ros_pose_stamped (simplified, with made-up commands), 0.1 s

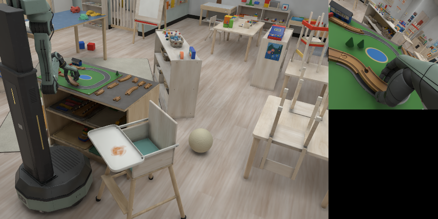R 402 205 44, 0 0 -100, 97 -23 0, 36, tips 19 26 149, 30 81 150, 9 81 150, -13 52 68. Base. Camera -897 -1673 1095, 70 49 -51, 60 -79 7
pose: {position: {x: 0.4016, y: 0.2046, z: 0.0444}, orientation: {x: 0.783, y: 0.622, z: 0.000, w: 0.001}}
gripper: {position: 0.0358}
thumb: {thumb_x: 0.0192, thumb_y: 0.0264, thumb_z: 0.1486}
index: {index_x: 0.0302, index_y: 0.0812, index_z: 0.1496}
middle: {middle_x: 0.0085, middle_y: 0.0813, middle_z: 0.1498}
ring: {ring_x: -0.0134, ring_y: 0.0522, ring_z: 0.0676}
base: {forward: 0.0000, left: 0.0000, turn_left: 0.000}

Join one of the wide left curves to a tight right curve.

pose: {position: {x: 0.4029, y: 0.2040, z: 0.0443}, orientation: {x: 0.772, y: 0.636, z: 0.000, w: 0.001}}
gripper: {position: 0.0207}
thumb: {thumb_x: 0.0202, thumb_y: 0.0404, thumb_z: 0.1456}
index: {index_x: 0.0295, index_y: 0.0755, index_z: 0.1481}
middle: {middle_x: 0.0082, middle_y: 0.0754, middle_z: 0.1479}
ring: {ring_x: -0.0134, ring_y: 0.0523, ring_z: 0.0677}
